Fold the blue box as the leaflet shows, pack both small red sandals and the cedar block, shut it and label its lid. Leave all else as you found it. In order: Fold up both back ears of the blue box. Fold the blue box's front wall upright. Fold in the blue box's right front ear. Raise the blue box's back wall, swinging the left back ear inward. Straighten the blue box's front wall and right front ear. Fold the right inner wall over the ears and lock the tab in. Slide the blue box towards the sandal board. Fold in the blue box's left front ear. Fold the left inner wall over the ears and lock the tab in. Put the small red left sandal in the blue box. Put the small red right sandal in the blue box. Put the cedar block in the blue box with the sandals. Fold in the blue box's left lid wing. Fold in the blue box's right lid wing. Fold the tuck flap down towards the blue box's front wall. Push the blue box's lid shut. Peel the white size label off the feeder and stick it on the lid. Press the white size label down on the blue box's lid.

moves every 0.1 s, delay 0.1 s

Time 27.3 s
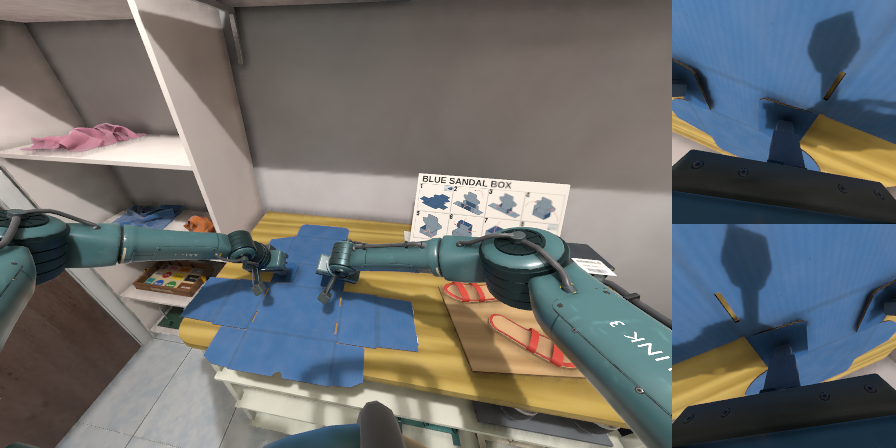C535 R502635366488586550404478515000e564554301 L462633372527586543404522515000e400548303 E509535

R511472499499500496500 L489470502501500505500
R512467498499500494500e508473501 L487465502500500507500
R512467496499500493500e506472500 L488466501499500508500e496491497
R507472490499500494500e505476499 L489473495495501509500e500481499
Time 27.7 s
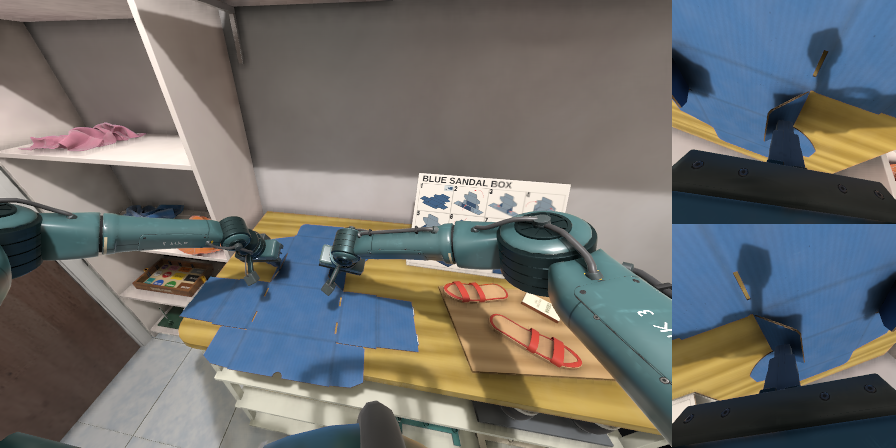C535 R506623366494587549402485515000e567543302 L457621373519588544402514515000e397542301 E509535

R499479482498500496500e503482499 L491483487489501509540
R489489471497499499500e502488499 L494494480482501510540
R481498462496499502500e500491499 L495506474477501510540
R477504456496500503500 L496516475477501508540
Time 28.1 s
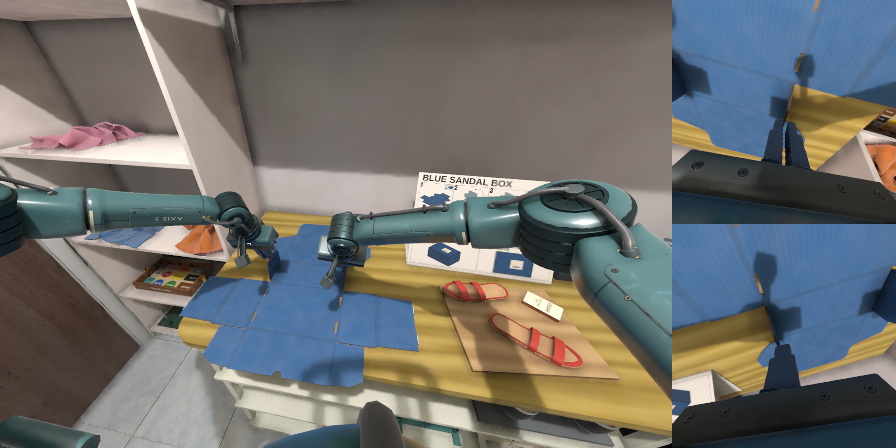C535 R505615356497589546402489515000e569537301 L454615367507596527401504515015e401536303 E509535

R476505454497500503500 L497522479480501506540
R476507454497500504500 L497523486486500504540
R477510454497499504500e492503501 L498519493492500502540
R478512454498499504500e490503501 L499511497497500500540
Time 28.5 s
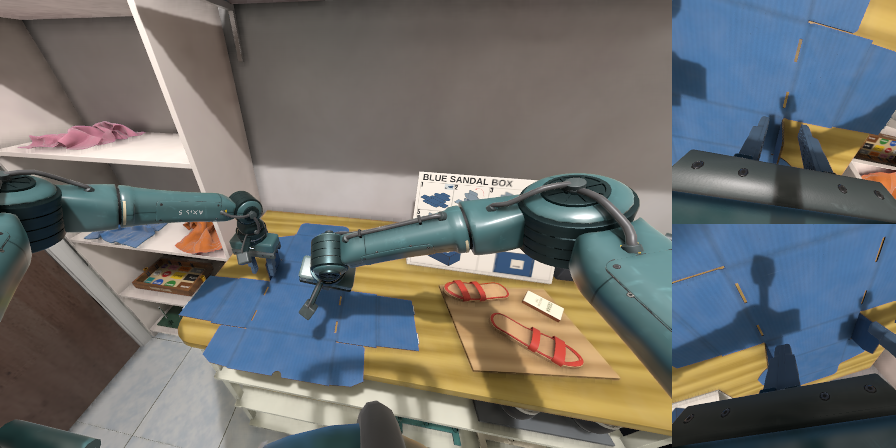C535 R495617337492591542402485515000e566537301 L453623359500600502401500515051e406539307 E509535

R478513454498499504500 L500504499499500500540
R478513454498500505500 L500500500500500500540
R479513454498500505500 L500500501500500500537
R479514454498499504500e483513501
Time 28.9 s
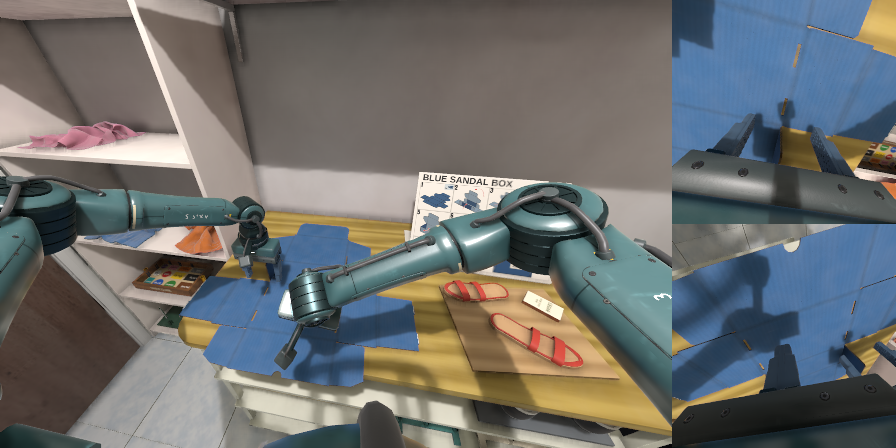C535 R486622318486591540403479515000e561542302 L453625359500600500401500515087e406540308 E509535

R481514455499499504500e479513499 L500500500
R484517457499500503500e478517498
R488518462499500502500
R492516472e488523497
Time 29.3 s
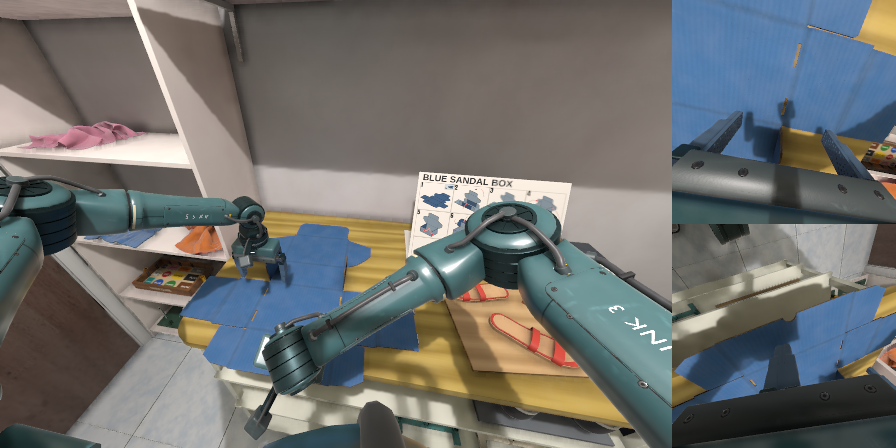C535 R479629300482591538404475515000e552549301 L453625359500600500401500515110e406540308 E509535

R496512483e496524497
R499506493e501517498
R500501498e501507499
Re501501500
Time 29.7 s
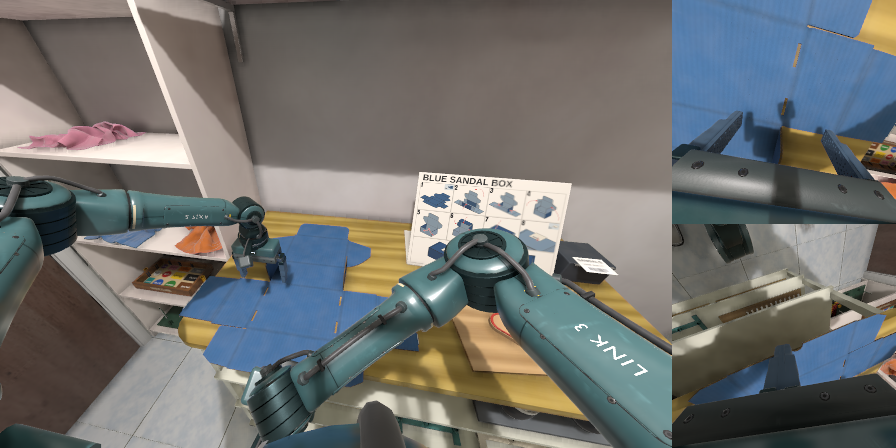C535 R477633294481591538404474515000e552555301 L453625359500600500401500515110e406540308 E509535

R500500500
L500501500
R501504500 L500505500
R501507500 L500510501
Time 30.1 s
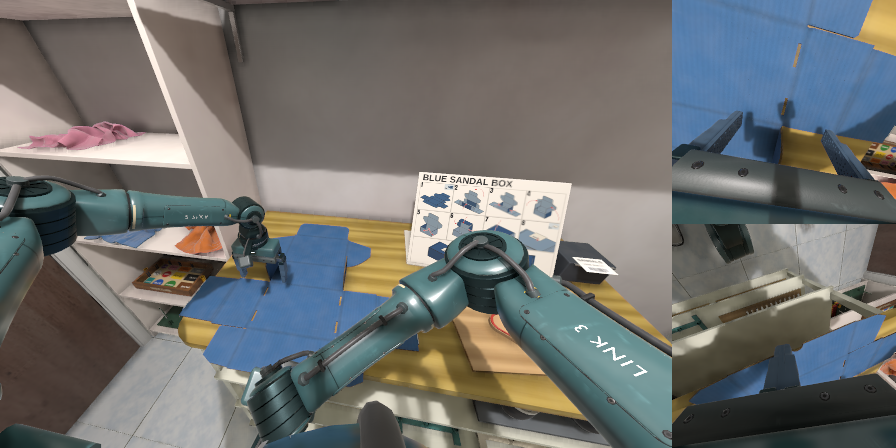C535 R477633294481591538404474515000e552556301 L453625359500600500401500515110e406540308 E509535

R501512501 L501517501
R501515501e503514498 L501523501
R501515502e505518497 L501522501
R502513503e506516497 L500518501
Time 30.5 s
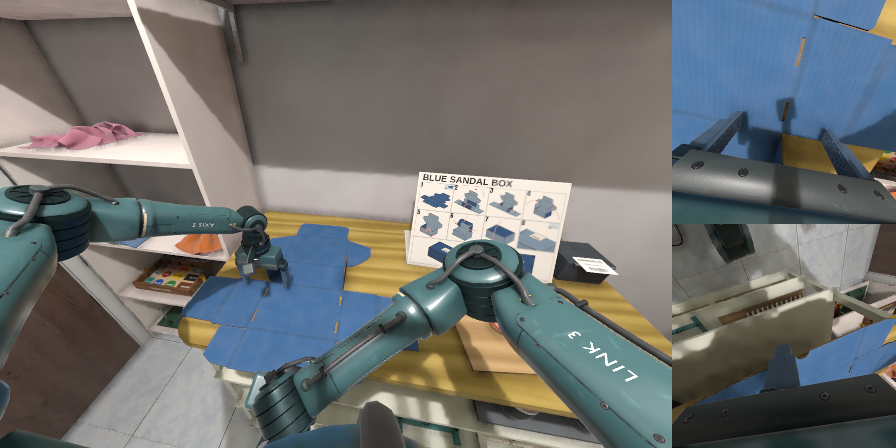C535 R478638294481591537404474515000e553561300 L453633359500600500401500515110e409544309 E509535

R501510505e504510498 L500514501
R501508506 L500511500
R501504509 L500511500
R501501511
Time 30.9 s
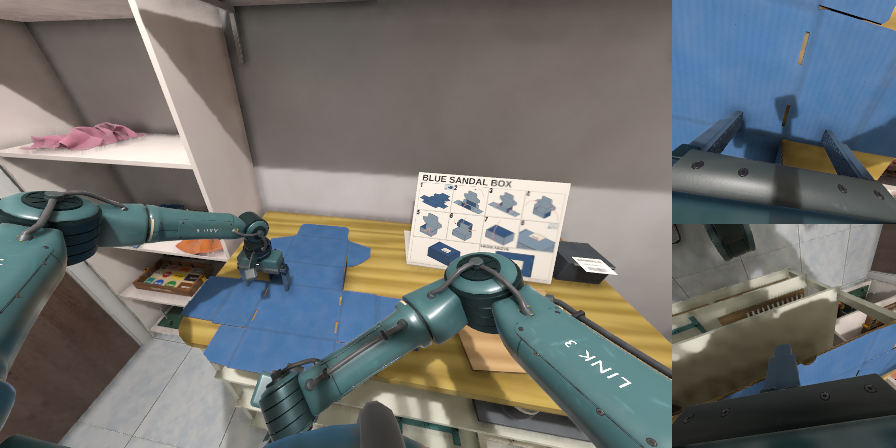C535 R478642297481591538404474515000e554564300 L453635360500600500401500515110e409546310 E509535

R501499510
R501499507
hold
hold
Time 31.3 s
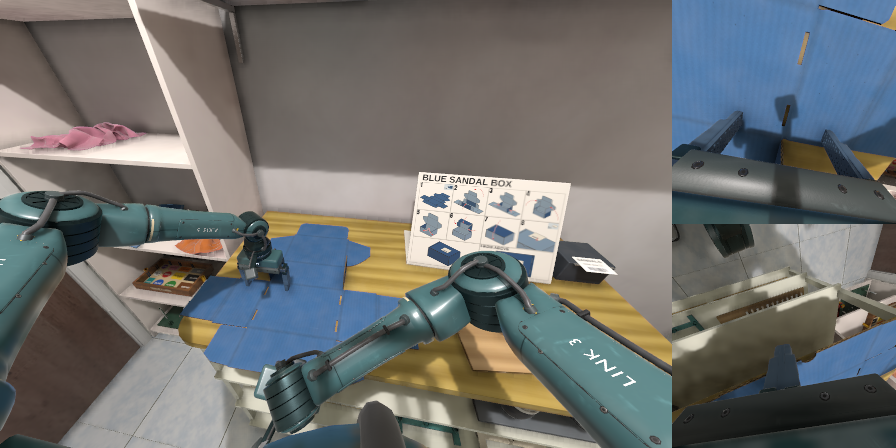C535 R478641299481591537404474514000e555563300 L453635361500600500401500515110e409546310 E509535

R500500504
hold
R500499504
R500496504
R500492505
R500486506
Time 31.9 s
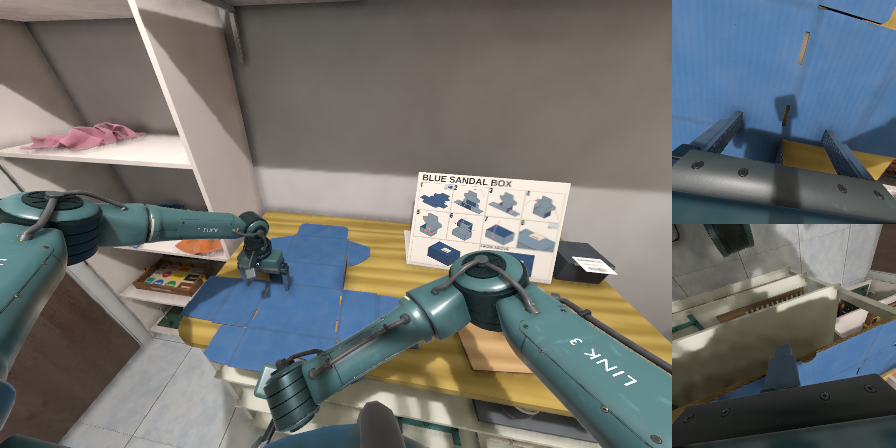C535 R478640299481591537405474515000e555562300 L453635361500600500401500515110e409546310 E509535

R500480508
R501476510e505482504
R501475513e506480504
R501475516e506482503
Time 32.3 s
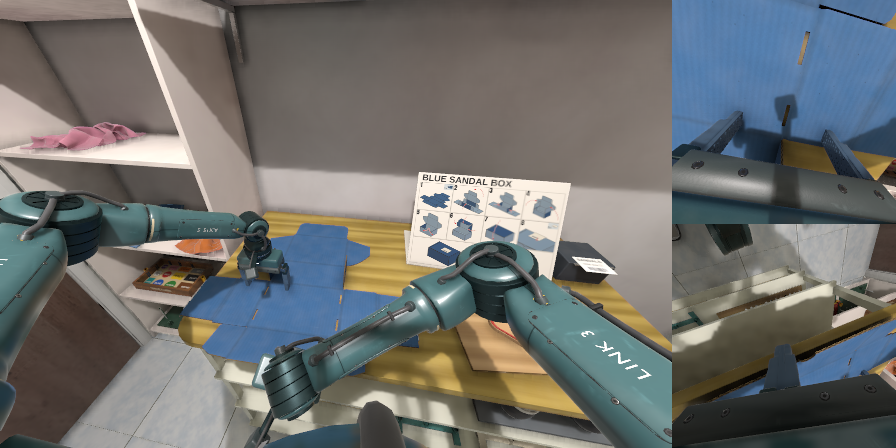C535 R479632301481591537404474515000e557556302 L453635361500600500401500514110e409545310 E509535

R502477518e507485502
R503480521e509485502
R503482524e510485502
R504485527
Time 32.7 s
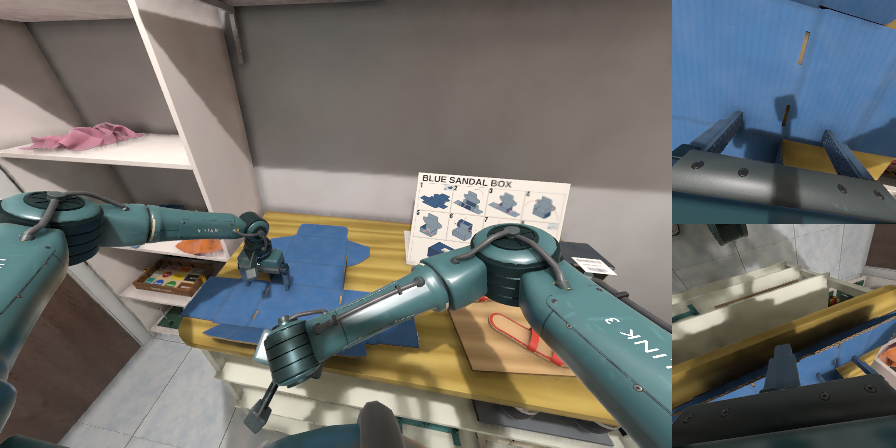C535 R480624307481591537404474514000e560551302 L453636361500600500401500514110e409546310 E509535

R504489529
R505494531 L499511498
R505499532
R505505532
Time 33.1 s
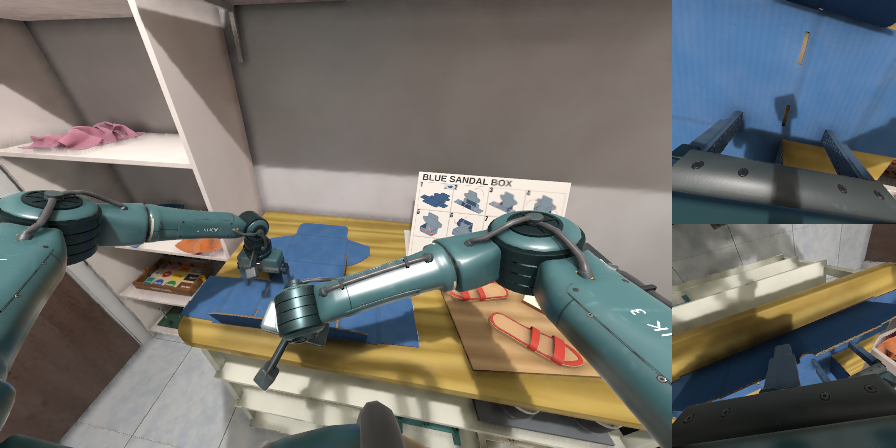C535 R481619318481591537405474514000e564548302 L453635361500600501401500514110e409545310 E509535

R505510531e501501500
R505515529e499503500
R504517526e499508499
R503519521
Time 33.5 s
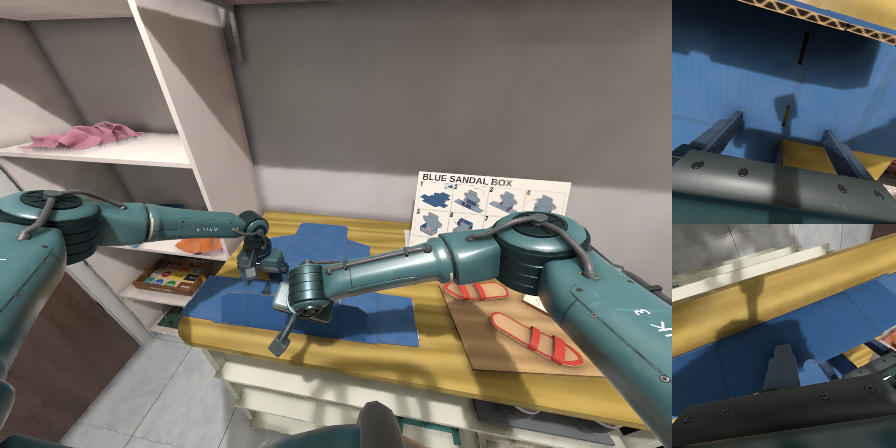C535 R483623330481591538405474515000e564550302 L453635361500600501401500514110e409545310 E509535

R503519517
R502520513
R502523514
R503524513
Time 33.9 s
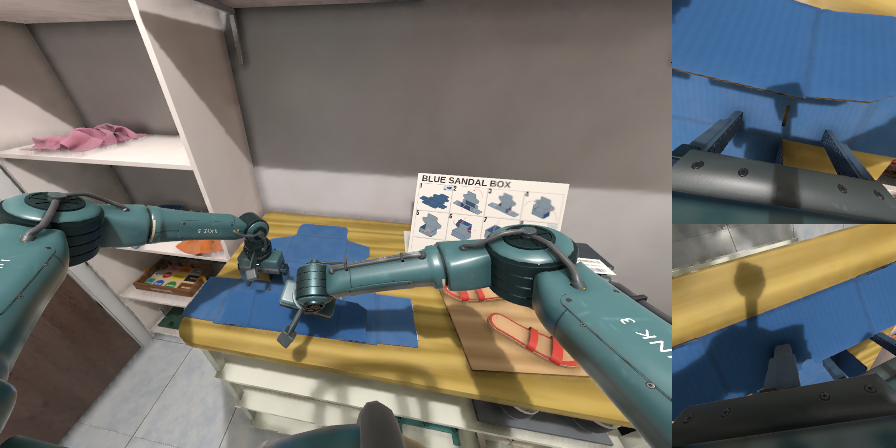C535 R483628335480590538405473514000e563554303 L453636361501600501401500514110e409546311 E509535

R502523511
R502522510
hold
hold
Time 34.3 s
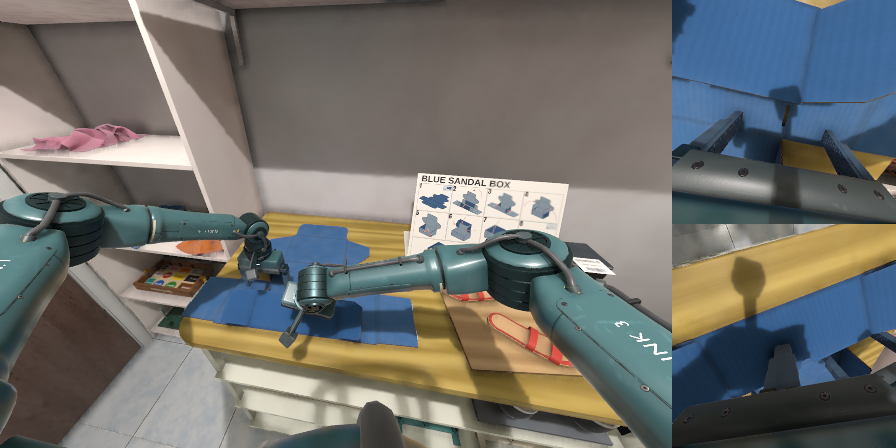C535 R483630336480590539405473514000e563556303 L453636362501600502401500514110e409546311 E509535

hold
hold
R501512505
R501513505
